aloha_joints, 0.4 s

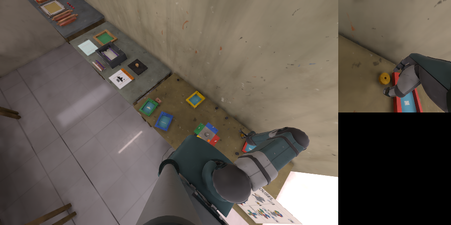R joints 22 91 81 -29 0, 573 -196 859, 2 -1 -100, 92 -38 2, 37, tips 15 11 124, 15 82 125, 6 44 74. Torso joints 966. Base. Camera -18 210 1892, 27 24 -93, 66 -75 0
[0.392, 1.580, 1.407, -0.512, -0.003, 0.38, 0.015, 0.011, 0.124, 0.015, 0.082, 0.125, 0.006, 0.044, 0.074, 0.966, 0.000, 0.000, 0.000]

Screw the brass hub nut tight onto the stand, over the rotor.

[0.381, 1.599, 1.362, -0.466, -0.001, 0.38, 0.015, 0.011, 0.124, 0.015, 0.082, 0.125, 0.006, 0.044, 0.074, 0.966, 0.000, 0.000, 0.000]
